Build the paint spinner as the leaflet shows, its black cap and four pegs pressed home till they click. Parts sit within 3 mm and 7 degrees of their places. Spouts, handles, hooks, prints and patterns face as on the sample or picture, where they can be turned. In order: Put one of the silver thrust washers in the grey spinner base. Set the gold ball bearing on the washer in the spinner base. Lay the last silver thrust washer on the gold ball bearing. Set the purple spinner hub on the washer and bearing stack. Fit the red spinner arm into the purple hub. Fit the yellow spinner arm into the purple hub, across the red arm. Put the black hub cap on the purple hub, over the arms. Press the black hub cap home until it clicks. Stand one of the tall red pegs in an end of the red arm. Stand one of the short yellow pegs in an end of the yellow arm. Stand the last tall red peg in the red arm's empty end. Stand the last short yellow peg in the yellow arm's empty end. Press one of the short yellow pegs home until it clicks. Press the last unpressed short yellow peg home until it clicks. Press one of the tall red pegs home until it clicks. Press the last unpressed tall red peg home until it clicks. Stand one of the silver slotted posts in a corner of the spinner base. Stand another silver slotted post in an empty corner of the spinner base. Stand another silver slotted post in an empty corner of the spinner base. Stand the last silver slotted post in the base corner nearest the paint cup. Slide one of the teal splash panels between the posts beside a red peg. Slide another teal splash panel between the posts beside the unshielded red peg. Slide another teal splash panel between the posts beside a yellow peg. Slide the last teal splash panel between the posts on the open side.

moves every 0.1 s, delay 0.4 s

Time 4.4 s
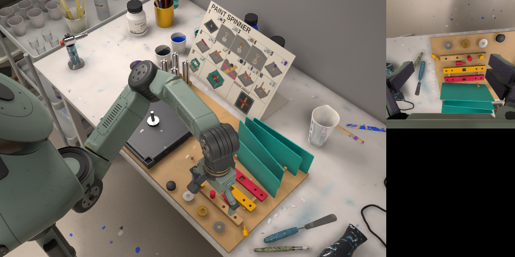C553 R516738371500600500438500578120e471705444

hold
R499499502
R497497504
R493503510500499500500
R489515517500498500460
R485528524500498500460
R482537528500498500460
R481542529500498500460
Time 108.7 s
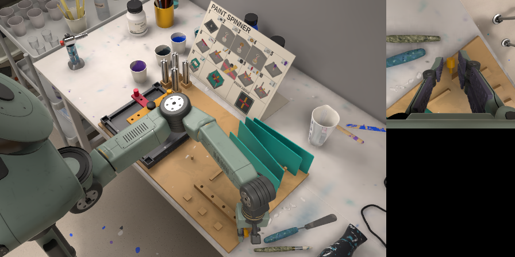C553 R541783363500600499400500497027e490732437

hold
hold
hold
hold
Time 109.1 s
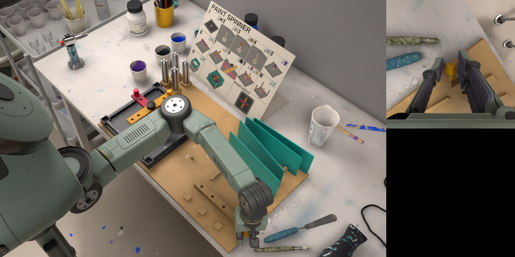C553 R541789363501600499400501496027e490734438

hold
R500499500500500500493
R500494500
R499488501500499500500
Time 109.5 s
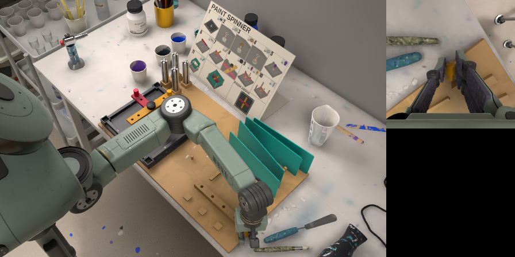C553 R541789363501600500400501496017e490734438

R493484507498496500500
R485483515496492500500e482499521
R476483525493486499500e469504534
R468483532490482499500
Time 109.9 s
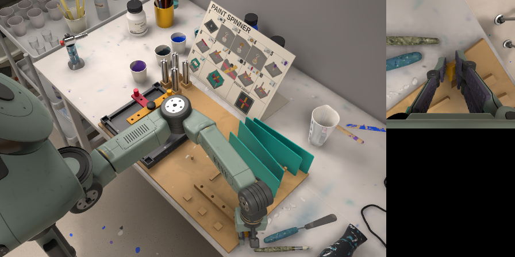C553 R541788363501600499400501496016e489734437

R464484536489481498500
R463484539488481497500
R463486538488482496500
R462486539487483496500
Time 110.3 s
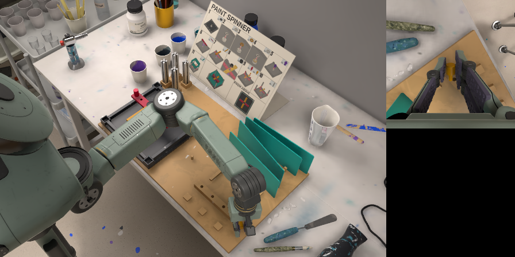C553 R536781369502600494401501484016e482733445

R462487539488484495500
R463488538488484494500e421532519
R463488539488484492500
R463488539488485492500
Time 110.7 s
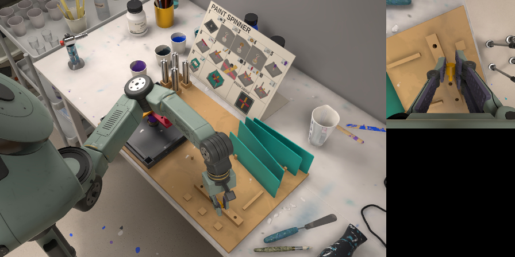C553 R520775384511597480409502459016e457738463

R463488539488486491500
R464488539488487489500
R463488540488488488500
R463488540488488487500
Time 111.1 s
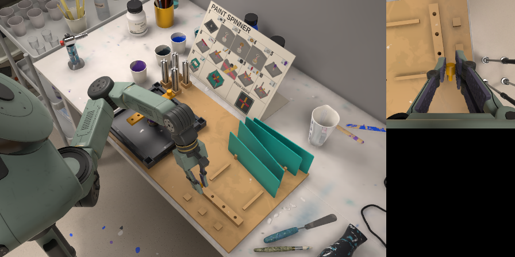C553 R505769400527591467421501438016e424750471

R463488539488488486500
R463489540489488485500
R463489540489489484500
R464489541489490482500
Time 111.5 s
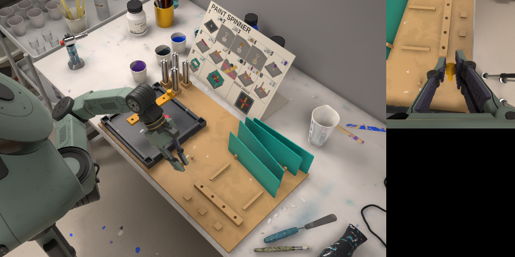C553 R489764416548578460435501424016e391769463

R463489542489490480500
R462489542489490479500
R462490541490490478500
R464492540491491478500
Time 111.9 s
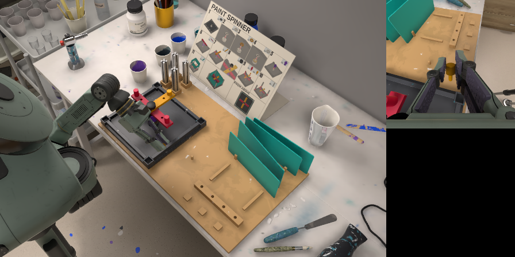C553 R474759431570559459449501414016e372791443

R468496536492492479500
R474500530493494481500
R483504520495496487500
R492507510497498493500
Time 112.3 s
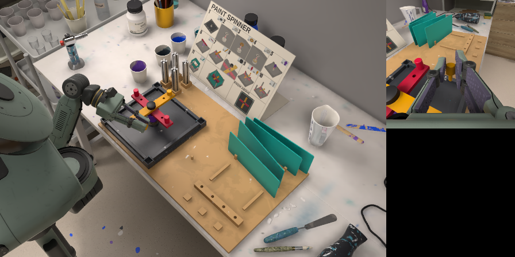C553 R458755448589529464462501407016e372809425

R498506503
hold
hold
hold
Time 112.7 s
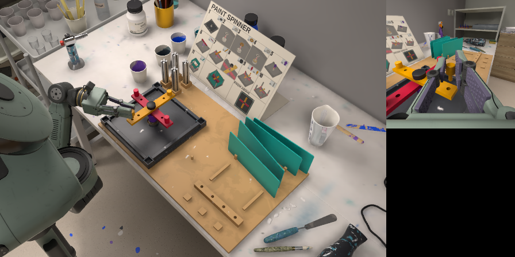C553 R446754460596502471471501404016e379818415

R500503500
R500505500
R499505500
R500505500501500501500
